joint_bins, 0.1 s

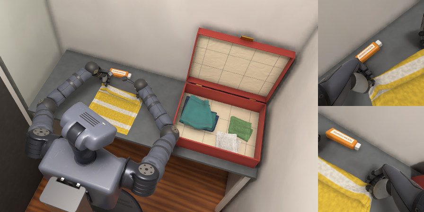R joints 63 8 -65 66 39 -76 58, 649 6 28, -17 13 -98, 98 -6 -18, 0, tips 18 39 123, 26 55 125, 5 55 126, -13 48 122, -28 50 109. L joints 53 30 -44 72 47 -74 25, 661 216 26, -19 -11 -98, -98 6 18, 0, tips 13 -40 123, 17 -55 126, 4 -55 126, -13 -49 122, -27 -51 109. Torso joints 653. Base. Camera -316 -331 1484, 54 12 -83, 31 -95 7

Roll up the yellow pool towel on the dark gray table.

129 127 128 123 127 132 127 0 128 128 128 128 128 128 128 128 128 128 128 128 128 128 128 129 126 128 125 127 131 126 0 128 128 128 128 128 128 128 128 128 128 128 128 128 128 128 128 128 128 128
